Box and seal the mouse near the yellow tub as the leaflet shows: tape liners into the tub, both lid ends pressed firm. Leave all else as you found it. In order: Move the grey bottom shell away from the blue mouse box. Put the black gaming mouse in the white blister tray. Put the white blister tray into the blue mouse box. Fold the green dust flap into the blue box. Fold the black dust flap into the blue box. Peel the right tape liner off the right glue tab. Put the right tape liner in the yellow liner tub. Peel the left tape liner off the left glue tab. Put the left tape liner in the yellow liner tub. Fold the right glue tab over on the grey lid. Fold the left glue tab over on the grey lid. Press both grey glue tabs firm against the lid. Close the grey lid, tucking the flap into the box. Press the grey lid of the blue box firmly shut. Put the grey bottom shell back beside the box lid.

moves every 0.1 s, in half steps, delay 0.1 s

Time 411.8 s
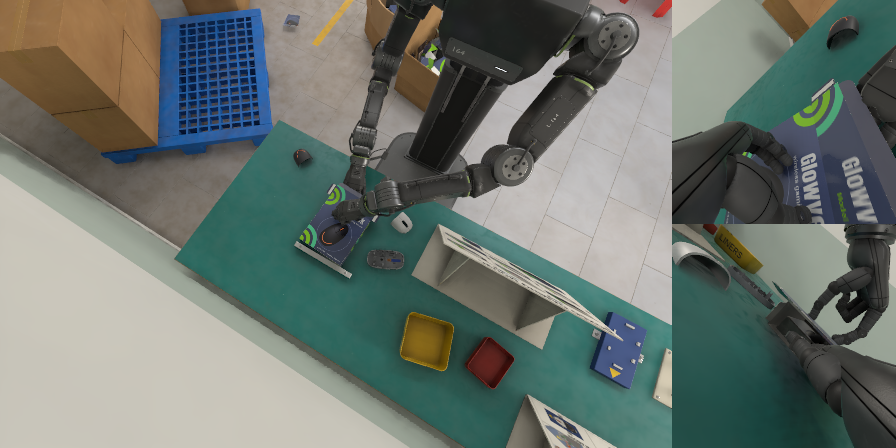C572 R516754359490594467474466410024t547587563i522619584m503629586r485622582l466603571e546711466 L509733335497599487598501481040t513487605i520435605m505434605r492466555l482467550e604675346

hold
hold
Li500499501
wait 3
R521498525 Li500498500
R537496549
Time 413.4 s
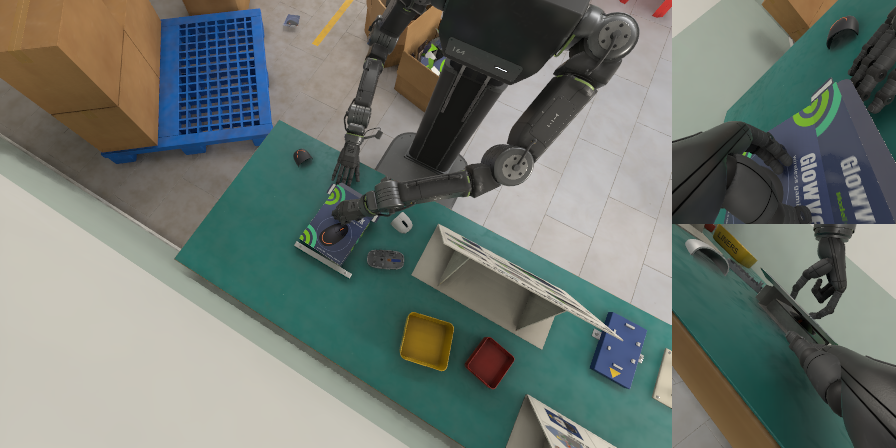C572 R511753381490594467472466410024t547587563i522619584m503629586r485622582l466603571e543705485 L509733335497599487598501481040t513487605i520434605m505434605r492466555l482467550e604675346

R485498465500506500500
R520498455500510500500
R541498456500514500500 Li501498501
R546498456500518500500
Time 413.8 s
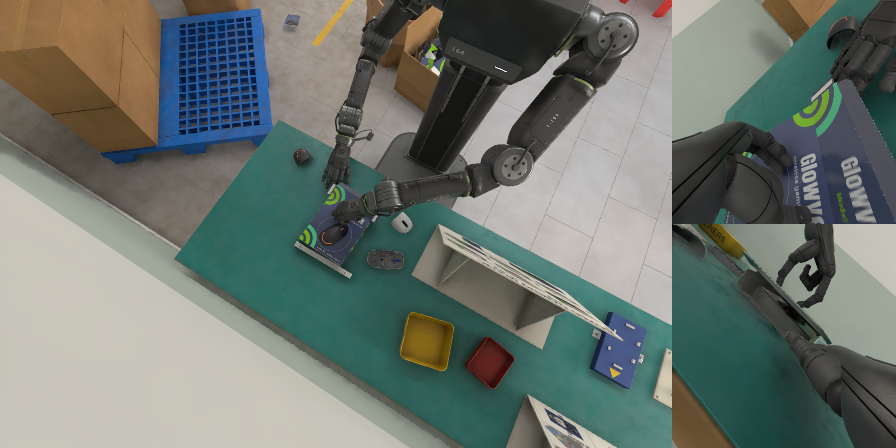C572 R505753378489594468469466411024t547587563i522619584m503629586r485622582l466603571e540706482 L509733335497599487598501481040t513487605i520435605m505434605r492466555l482467550e604675346

R539498457501518502500e585528442
R532498456501518502500m501501499e566520444 Li501498500
R520500459501516502500e541514452
R509500463500512500500m501500500e518510458
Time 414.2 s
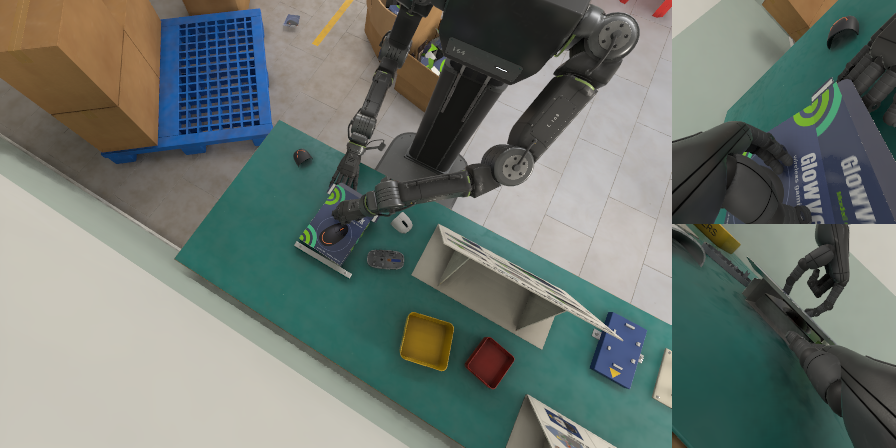C572 R512753370485594469460466415024t547587563i522619584m503629586r485622582l466603571e554711473 L509732334497599487598501481041t513487605i520434606m505434605r492466555l482467550e604675346

R497500466e496508464
R490498469e482504471
R491498480e482502482 Li500499500
hold
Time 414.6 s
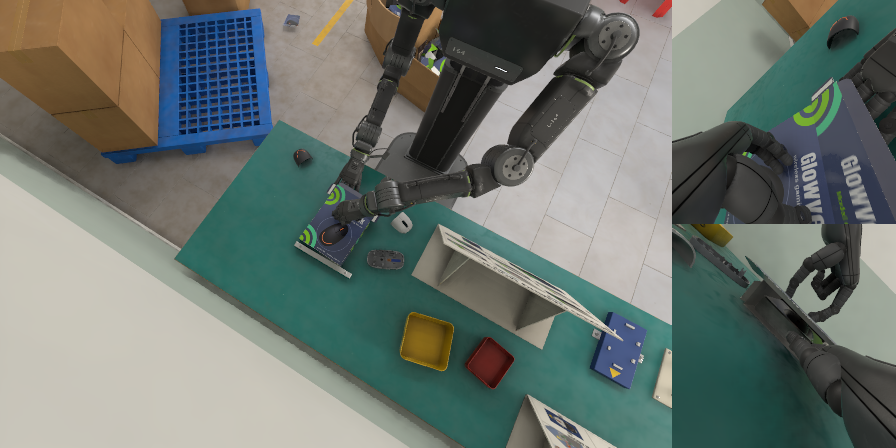C572 R512753364484594470456466417024t546587563i522619584m504629586r485622582l466603571e556712466 L509733334497599487598501481041t513487605i520434605m505434605r492466555l482467550e604675346

hold
R500498500
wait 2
Rr499500499
hold
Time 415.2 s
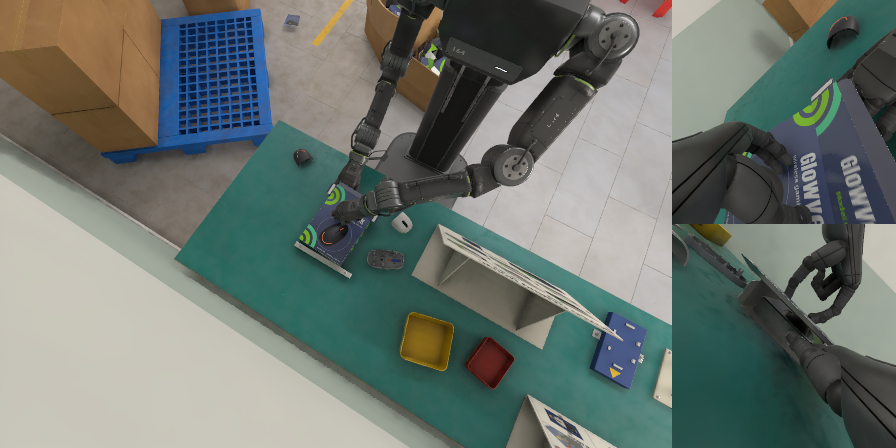C572 R511753363484594470456466417024t546587563i522619584m504629586r486622582l466603571e554712465 L509733335497599487598501481041t513487605i520434605m505434605r492466555l482467550e604675346

hold
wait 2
Rr499501499
hold
Rr498501500
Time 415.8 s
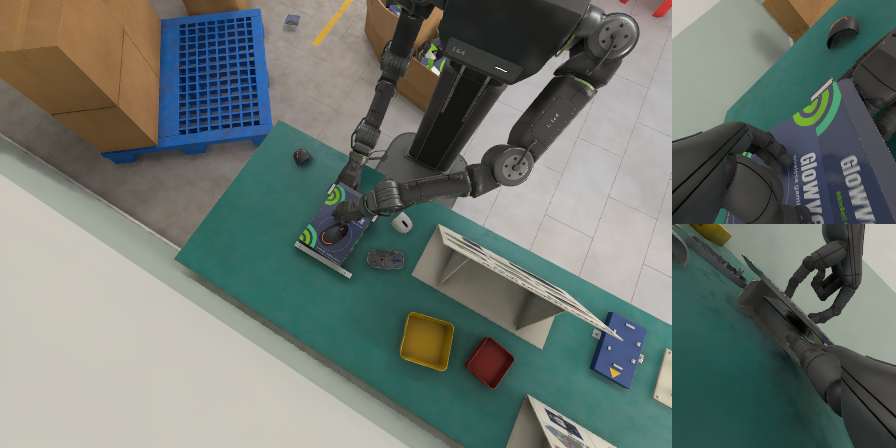C572 R511753363484594470456466417024t546587563i522619584m504629586r486622581l466603571e554712465 L509733335497599487598501481041t513487605i520434605m505434605r492466555l482467550e604675346

hold
Rr498499501 Li500500501
Rr499500500
hold
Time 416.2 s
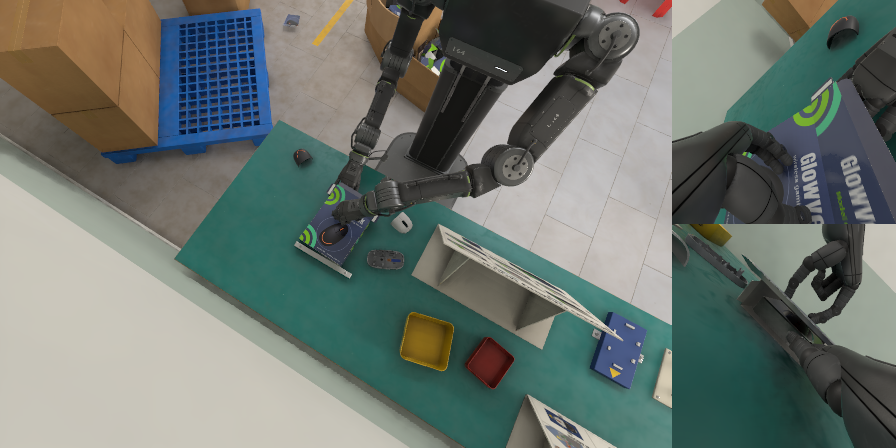C572 R511753363484594470456466417024t546587563i522619584m504629586r485622582l466603571e554712465 L509733335497599487598501481041t513487605i520434606m505434605r492466555l482467550e604675346

R511500513r499500500e496498515
R527500534500498500500r499498502e492492544 Li500499500
R546500549500494500500r500499500e487486566 Li500499499
R560500556499490498500r501500499e496482571
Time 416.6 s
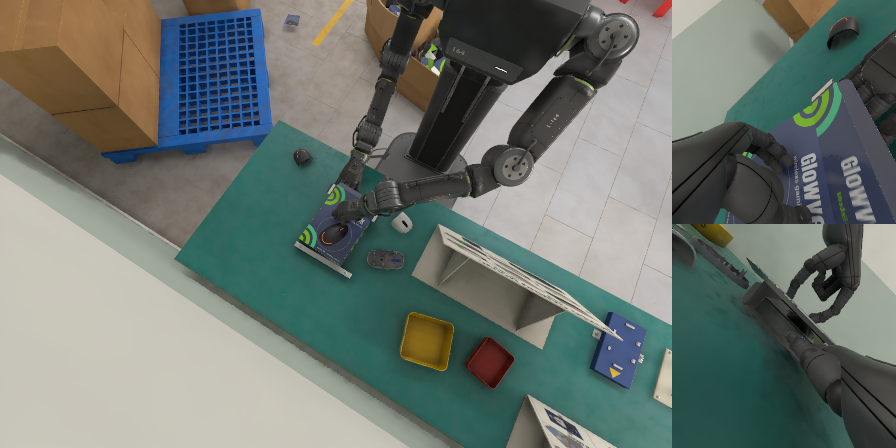C572 R514753366484594470456466417024t546587563i522619583m504629586r484621583l466603571e554712468 L509733335497599487598501481040t513487605i520435606m505434605r492466555l482467550e604675346

R572502530499484498500e503486547
R582502492499478498500e503496512
R589500455500474500500e498506477
R592500434500472500500e493512457
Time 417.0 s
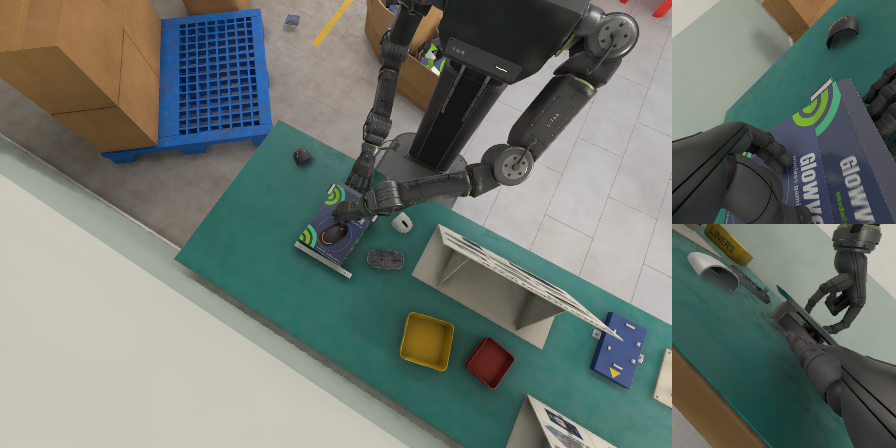C572 R526753369487594468464466413024t546587563i522619583m504629586r485621582l466603571e554710477 L509733335497599487598501481041t513487605i520434605m505434605r492466555l482467550e604675346

R589498426500472500500e488512446 Li501500501
R579498424500472500500e476512441
R552498433500478500500e466508443
R512498450
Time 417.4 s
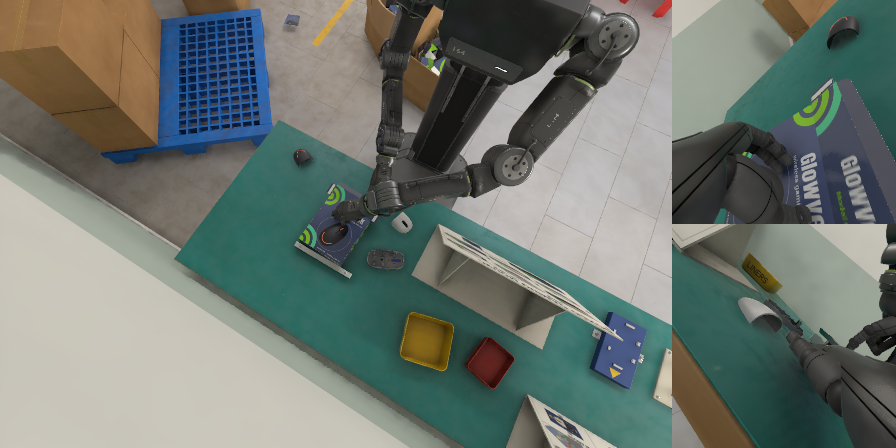C572 R540753357492594467479466409024t546587563i522619583m504629586r485621582l466603571e553712469 L509733335497599487598501481041t513487605i520434605m505434605r492466555l482467550e604675346

R475498472499494498500
R455498495499496498500
R451498508r500499501
R451498513500496500500
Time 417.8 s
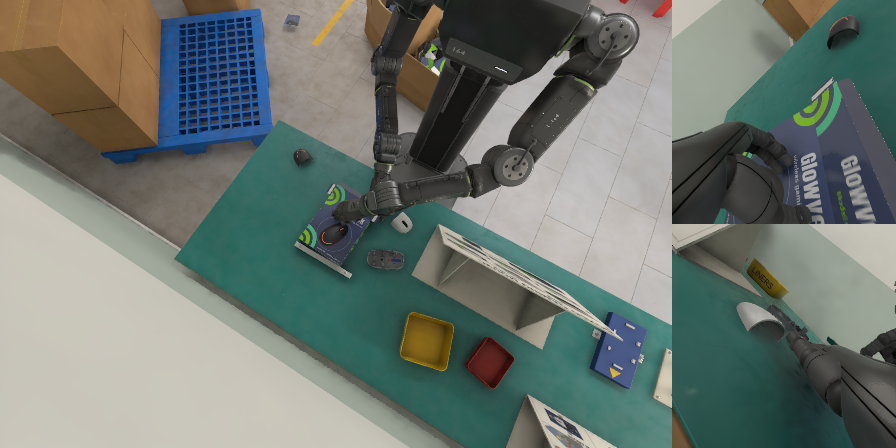C572 R537753353494594466483466408024t546587563i522619583m504629586r486621582l466603571e546712463 L509733334497599487598501481041t513487605i520434606m505434605r492466555l482467550e604675346

R455498508i500503497r499499501
R461500501r499501500
R465500492
R471500485m499500500r500501499
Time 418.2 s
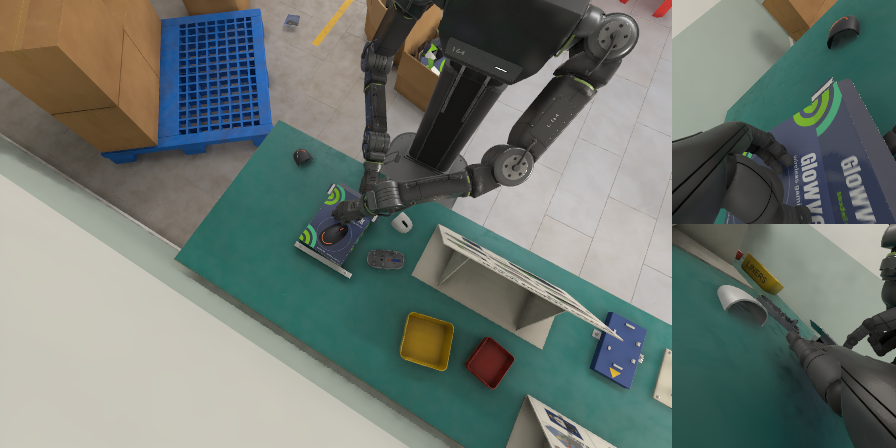C572 R529753354494594466484466407025t546587563i522622580m504629586r485622582l466603571e536709464 L509733335497599487598501481040t513487605i520434606m505434605r492466555l482467550e604675346

R478498486i500499500
R489498490
Ri500499501
hold
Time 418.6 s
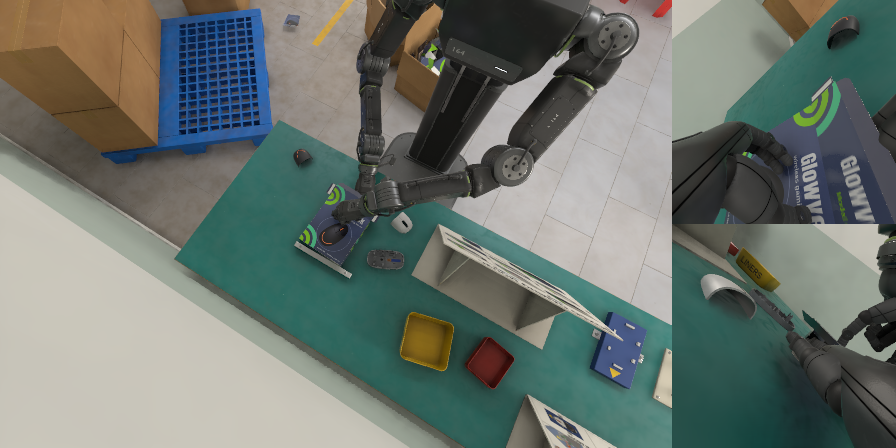C572 R526753352494594466484466407024t546587563i522620581m504628586r485622582l466603571e534709462 L509733335497599487598501481040t513487605i520435606m505434605r492466555l482467550e604675346

Rm500501499
hold
hold
hold
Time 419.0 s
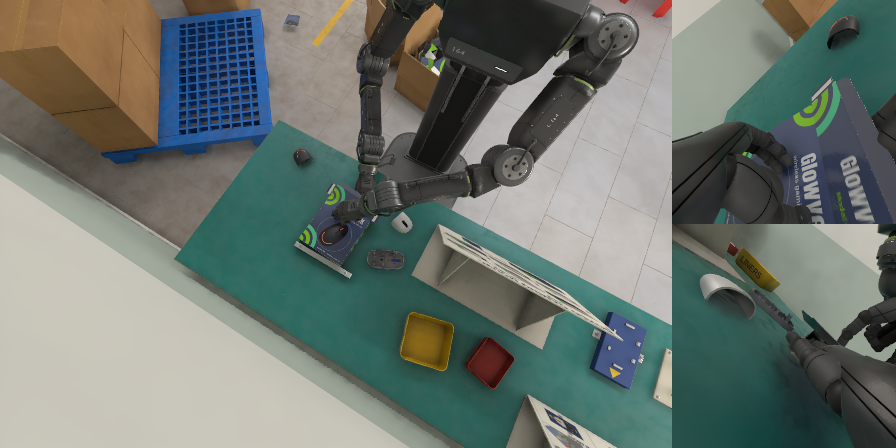C572 R526753352494594466484466407024t546587563i522620582m503629586r485622581l466603571e534709462 L509733335497599487598501481040t513487605i520435606m505434605r492466555l482467550e604675346

hold
Li500500499
hold
hold
hold
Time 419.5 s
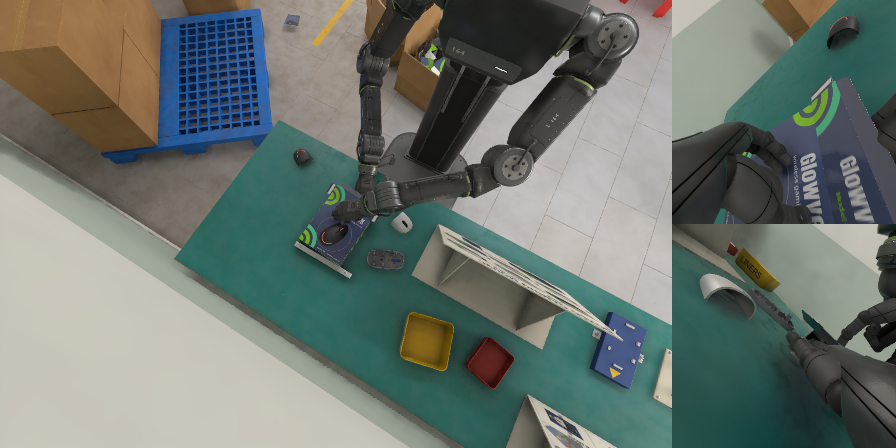C572 R526753352494594466484466407024t546587563i522620582m503629586r485622581l466603571e534709462 L509733335497599487598500481041t513487604i520434604m505434605r492466555l482467550e604675346

Rm500501499 Li500500501
Lt500499500
hold
hold
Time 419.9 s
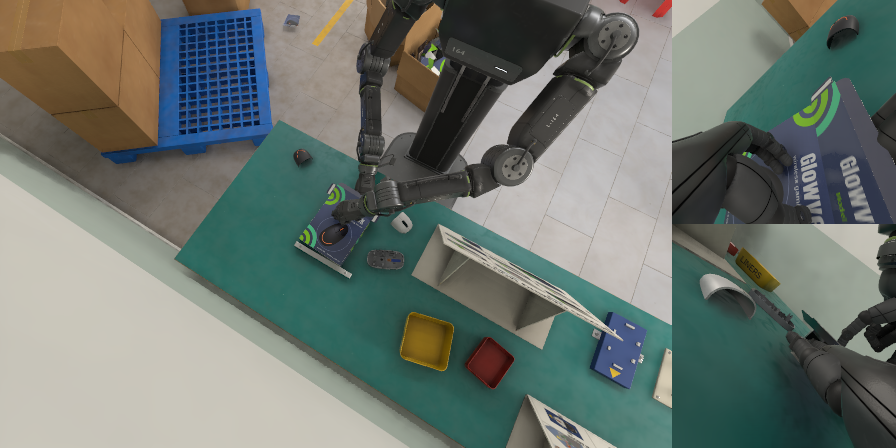C572 R526753352494594466484466407025t546587563i522620582m503629585r485622581l466603571e534709462 L509733335497599487598501481040t513487605i520435605m505434605r492466555l482467550e604675346

R517498525500502500500 L503492501
R532500549500504500500m501500499 L503482501
R542500573500506500500m501500500 L503472501
R542498584500508500500 L504466503
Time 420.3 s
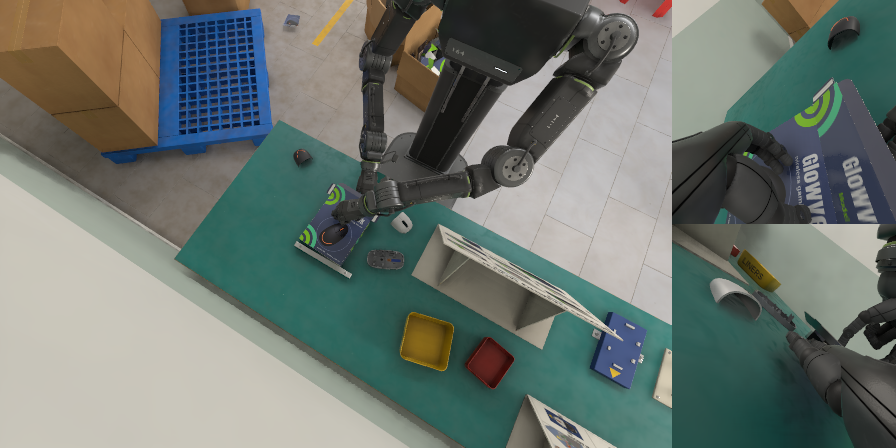C572 R528753356494594466483466408025t546587563i522620582m504629585r485622581l466603571e536709465 L509731334497599487598500481040t513487605i520434605m505434605r492466555l482467550e605675346

R531498594500508500500m500500501 L504466503
R517494600500508500500 L503466501
R495478600501508502500 L502468499
R475458596501506502500 L502468499
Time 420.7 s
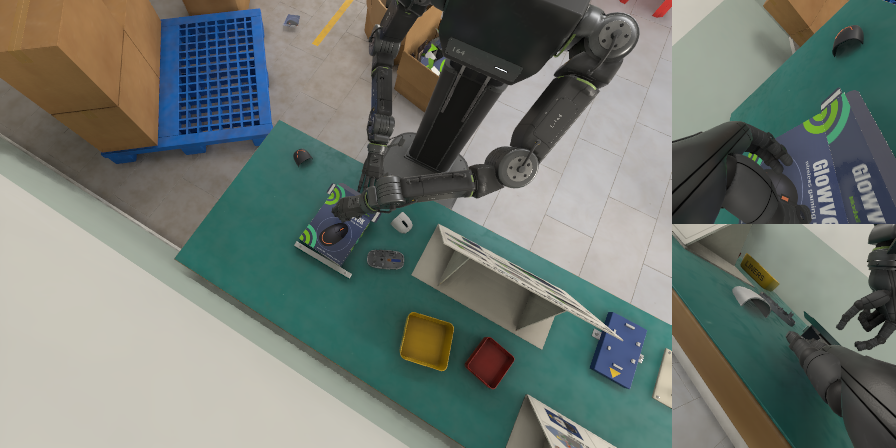C572 R533752374493594466478466409025t546587563i522620582m504629586r485622581l466603571e546706483 L509725334497599486598500481040t513487605i520434605m505434605r492466555l482467550e606673344

R459440586501506502500 L503468501
R449430580 L503466501
R446426577500504500500 L502466499
R448428572 L502468499
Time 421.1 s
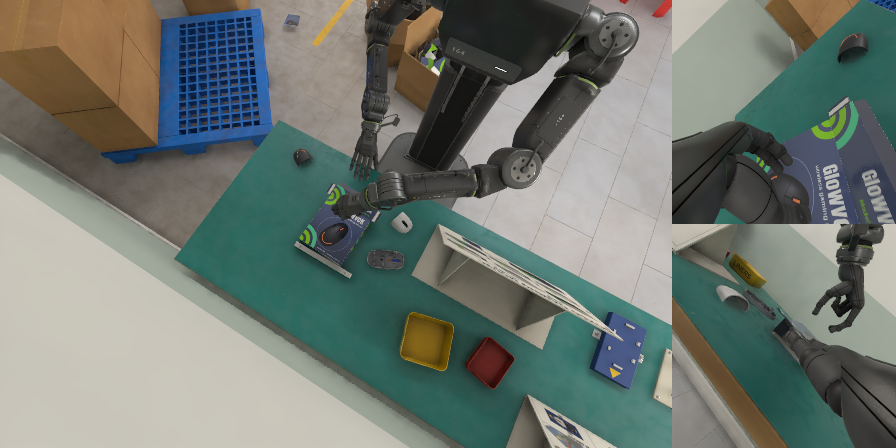C572 R526743386491594467475466409025t546587563i522620582m504629586r485622581l466603571e542700494 L509721335497599486598500481040t513487605i520434605m505434605r492466555l482467550e606672343

R464448550500502500500 L503478501
hold
R495490507
R500496500
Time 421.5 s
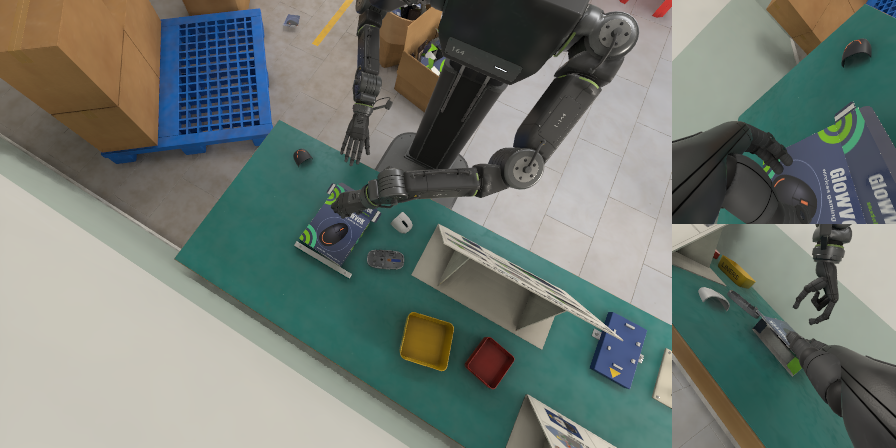C572 R520735394491594467474466410025t546587563i522620582m504629586r485622581l466603571e535691503 L509717335497599486598500481040t513487605i520434605m505434605r492466555l482467550e606670341

hold
hold
Lt500501500i500499500m500501500
Lt500506501i499493501m499509496
Lt500514501i496485501m499522483
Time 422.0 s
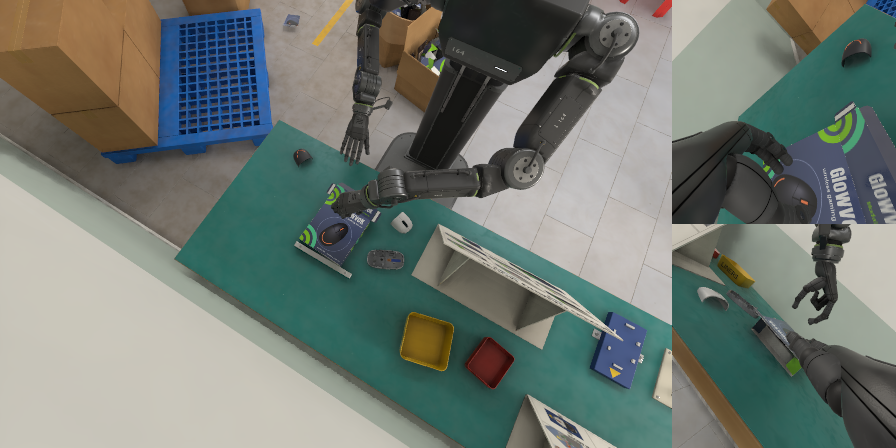C572 R520735394491594467474466410025t546587563i522620582m504629586r485622581l466603571e535690503 L509717335497599486598500481040t513487605i520433606m505435605r492466555l482467550e606670341

Lt500519499i495481499m500526467
Lt500517498i495485497m500516468
Li496492498m501507479
Lm501501490
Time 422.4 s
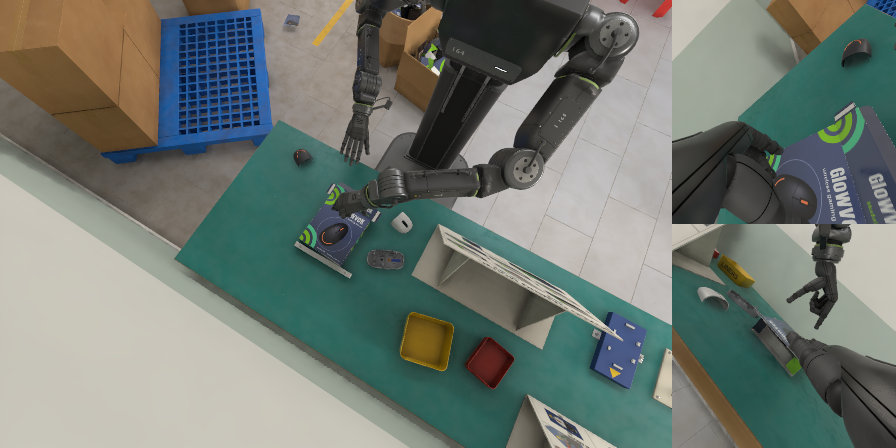C572 R520735394491594467474466410025t546587563i522620582m504629586r485622581l466603571e535690503 L509717334497599486598500481058t513508604i514413605m505462570r492466555l482467550e606670341

Lm500501495
Lm500500497
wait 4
Rm500502497
Rt509493503i498496504m499498502r500498502
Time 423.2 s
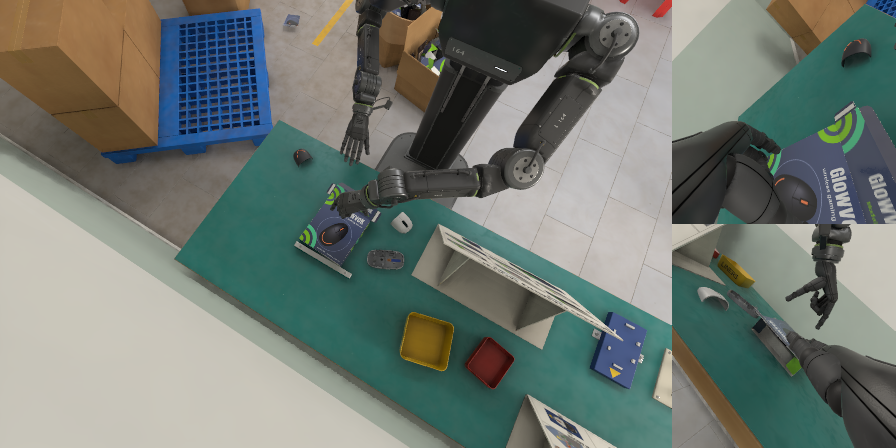C572 R520735394491594467474466410025t546587563i522620582m504629586r485622581l466603571e535690503 L509717335497599486598500481061t513510603i513411604m505463563r492466555l482467550e606670341

Rt519472517i495487513m499462520r500483513l501493507
Rt512447532i493481516m500424508r503440516l505466517
Rt483429537i493475516m502419475r506419487l513437502
Rt451428525i496480511m502450459r505438462l514441473
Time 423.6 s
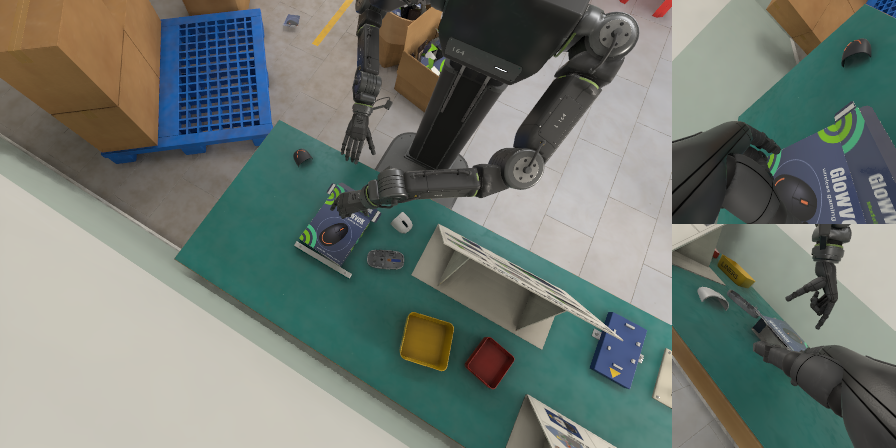C572 R520735394491594467474466410023t564550587i516605596m503567603r487578600l471580586e535690503 L509717335497599486598500481061t513510603i513411604m505463563r492466555l482467550e606670341

Rt454453509r503474460l504466465
Rt473476499l505493476
Rt491491498m500499495l503500494
Rt496497499l502501497
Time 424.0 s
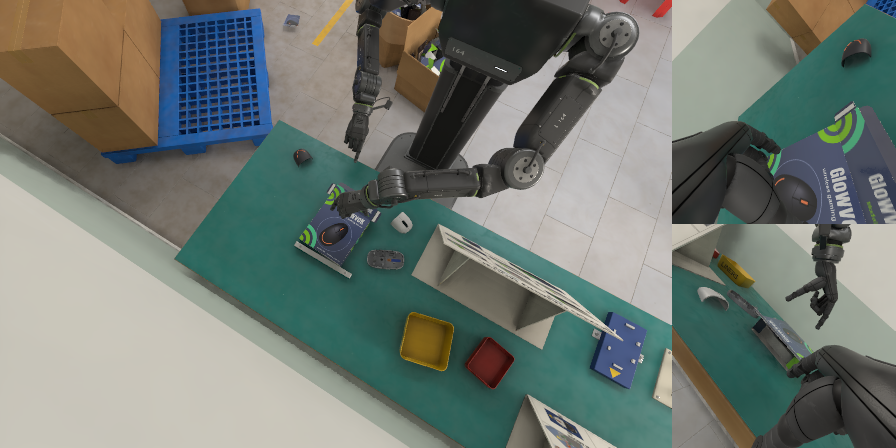C572 R520735394491594467474466410058t516492604i513589604m505536566r491534557l481532552e535690503 L509717335497599486598500481061t513510603i513411604m505463563r492466555l482467550e606670341

Rm500500498
hold
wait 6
R499498498498498501500t500502501 L504498500499500503500t500498501i500502501
R484488481491488500500t500508500i499494501 L519498498502494514500t500491500i500511498
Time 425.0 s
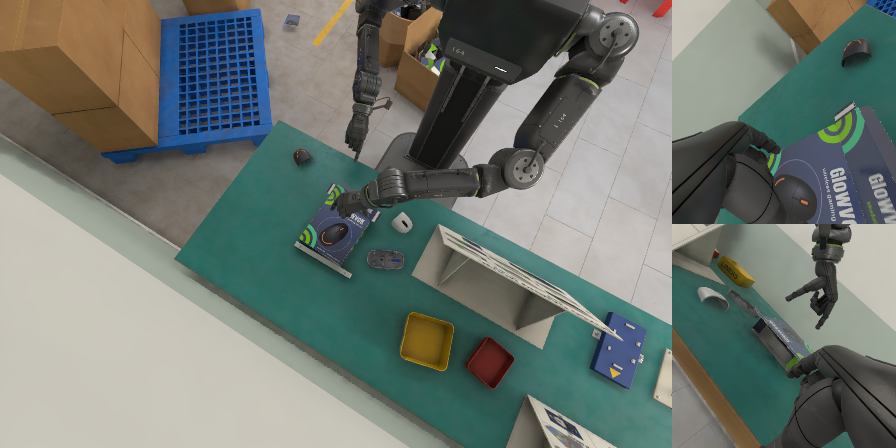C572 R520735394491594467474466410059t513490603i513589604m505536563r491534556l482533550e535690503 L509717335497599486598500481060t513510603i513411604m505463563r492466555l482467550e606670341

R468478462484474499500t500512496i499489497 L536500496505488529500t500489497i500517491
R454470445478466500500t500511494i500489494 L551502496506482539500t500489494i500514488
R448466438475462499500i500489487 L556502496506480546500i501510490
R446466437475460499500i500490490 L558502497506480546500
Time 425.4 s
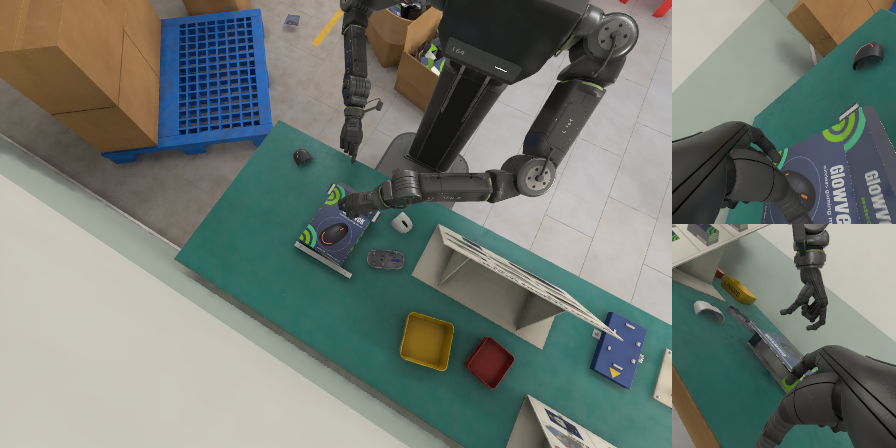C572 R514731386498590456489456411032t517509603i513573598m505536563r491534556l482533550e517684498 L514717334480597487598519490034t512494606i513431593m505463563r492466555l482467550e620678338

R447464439474460497500i501491494 L559500498507480548500t501502490i500503498
R443464441472460498500t499496489i500497498 L559502498506480546500t499498488i500503499
R437464443472462498500t499501488i500497499 L557504499506480546500t500491492
R436464444473462500500t500509492i500498500 L555506498508480545500t500499501i500503500m500500499
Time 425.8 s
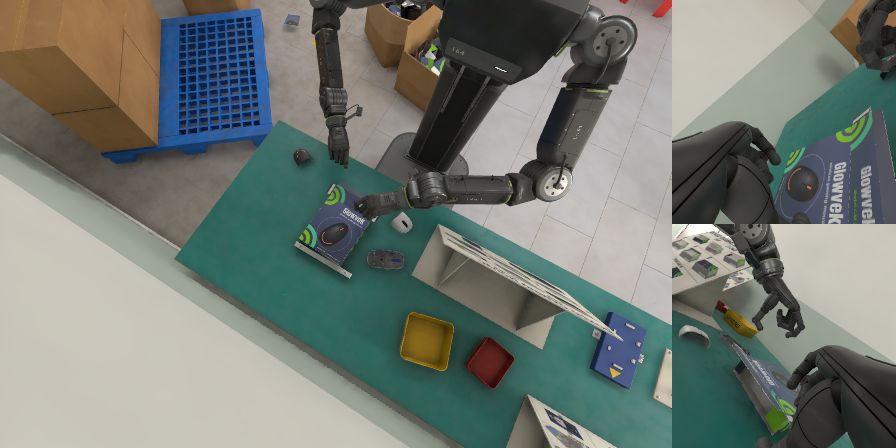C572 R507726375510583445507444417032t513506597i513566592m505536563r491534556l482533550e500673488 L522717333460591487591541501031t513493594i513435591m505463563r492466555l482467550e634687341

R437468443475462499500t500502500i501496499m500500499r500500499 L555508498507480548500t500496501i501507499m500500498r500500498l500500499
R444478443478462500500t500509500i501489497m500500498r500500498l500500498 L555516498507480548500t500498497i500500501m500501500r499500500l501500500
R454494445479464499500t500501498i500501500m500501500r501500500l500499500 L551526500505480544500t500499496m500500501r500500501l500500501
R471520458487474500500t500499496i499504501m500500501 L536544501504486531500t500501497m500500501l500500501
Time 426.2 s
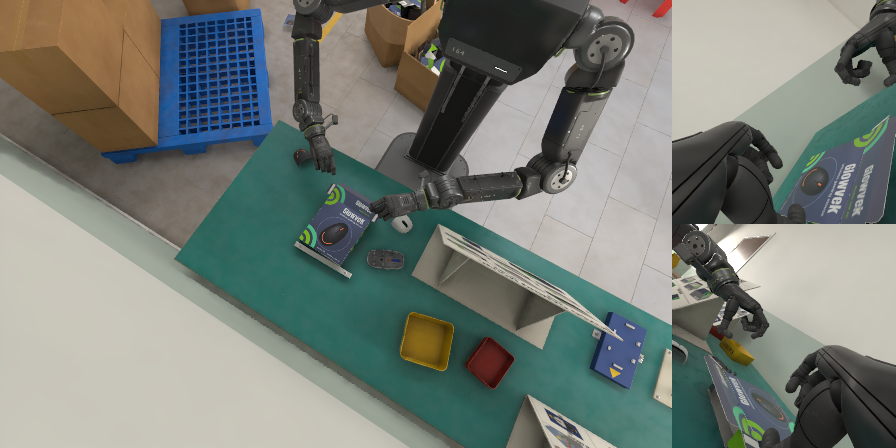C572 R496721366523574437523433430021t513514594i514558590m505536562r491534555l482533549e489665472 L530719333439578485577563512024t513488592i514438591m505464562r492467555l482467550e647698351

R489540477t500499498m500500501r500500501l500500501 L520554504502490519500t500498499i500500499
R500536491498494501500t501502499 L508544503t501496499i500500499
R505520497
R504506500498500501500t500502500 L503506501
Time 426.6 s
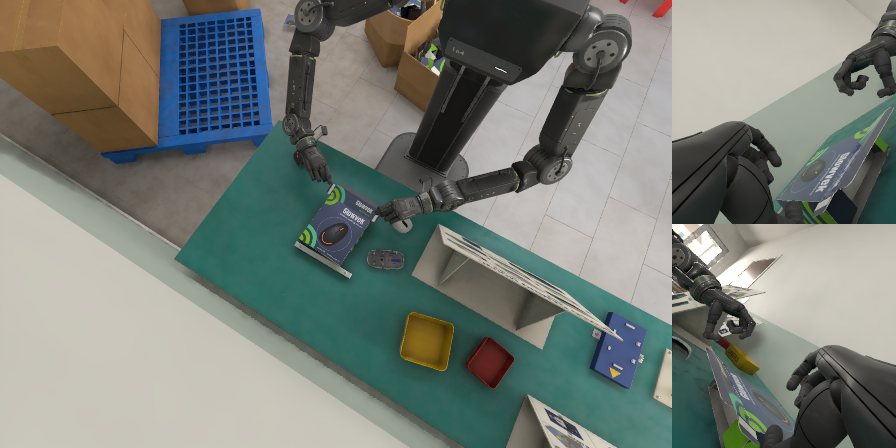C572 R494727361529571436529429435023t514514590i513564591m505536563r492534556l482533550e490670461 L533726333431571483569571517023t514485590i514437591m505463563r492466556l482467550e651705362

R504500500
hold
hold
R502516499 L501516502
R504532498 L501534502
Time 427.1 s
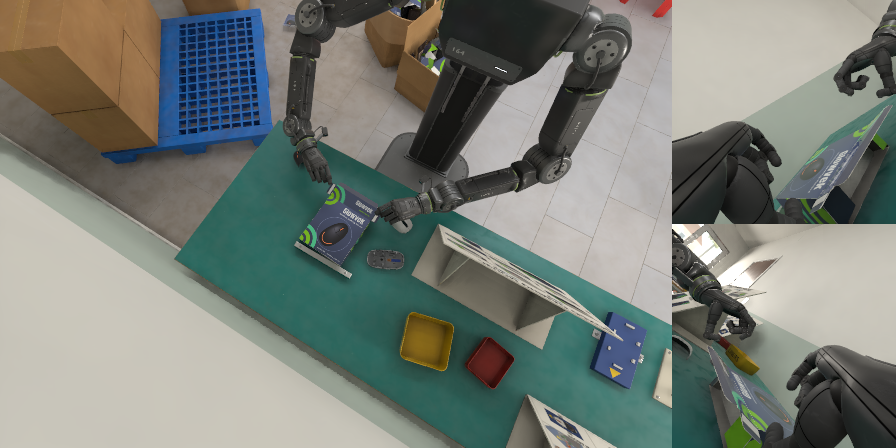C572 R494727361529570435529429436022t513515591i513564591m505536563r492534556l482533550e490671461 L533727333431571483569571517022t514485590i514437591m505463563r492466556l482467550e651705362

R507544497 L498546505
R511544495 L495544507
R518530491 L488532512
R521518488 L485518514
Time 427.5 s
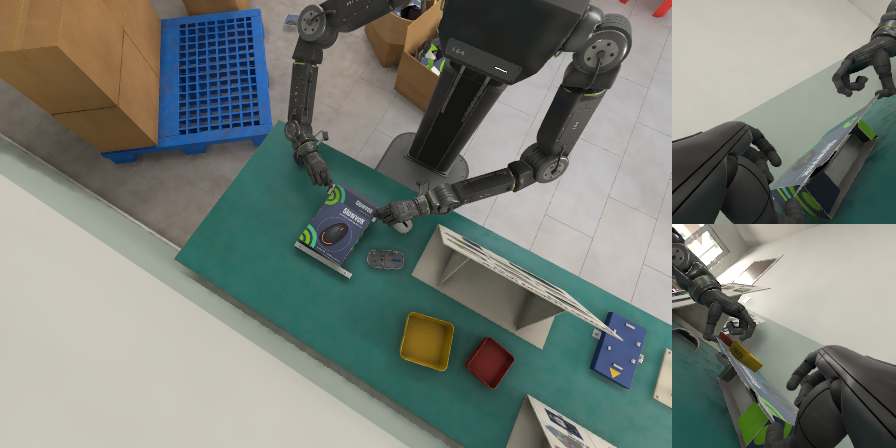C572 R495734360529570435529429436022t513515591i513564591m505536563r492534556l482533550e492676458 L532734334431571483569571517022t514485590i514437591m505463563r492466556l482467550e648706364

R517506490 L486506513
hold
hold
hold
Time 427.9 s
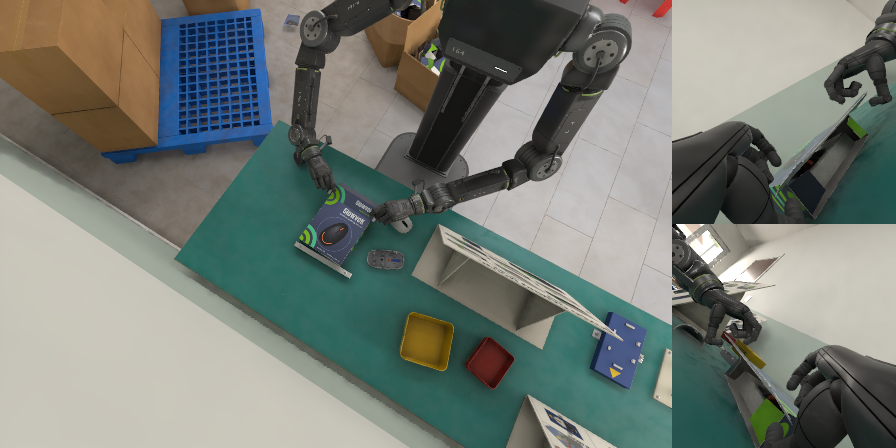C572 R497736359529570435529429436022t513515591i513564591m505536563r492534556l482533550e493677457 L529735336431571483569571517022t514485590i514437591m505463563r492466556l482467550e646706365

hold
R503498501t501504500i501495500 Lt500497500i500505500
hold
Ri500495500 Li500505500
Rt500503500i500495500 Lt500497500i500505500
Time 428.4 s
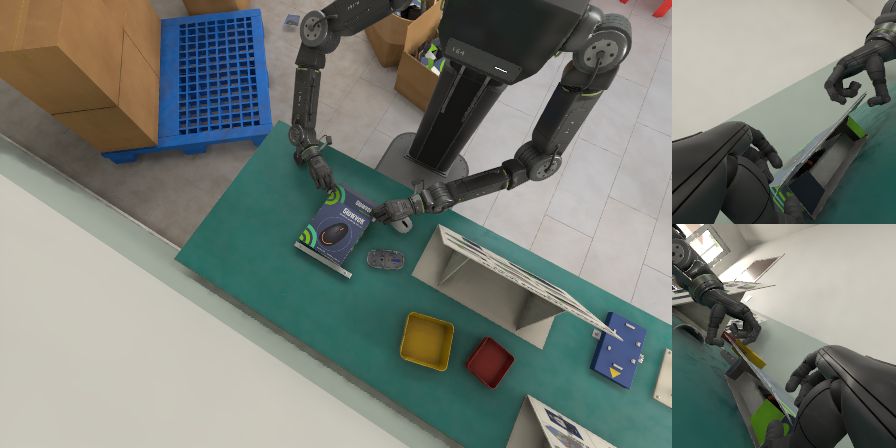C572 R497736359529570435529429436017t514518591i514560591m505536563r492534556l482533550e493677457 L529735336432571483569571517018t514483590i514440591m505463563r492466556l482467550e646706365

Lt500497500
Rt500502500i501495500 Lt501497500i501505500
Rt500503500i500495500 Lt501497500i501505500
Ri500495500 Lt501497500i501505500
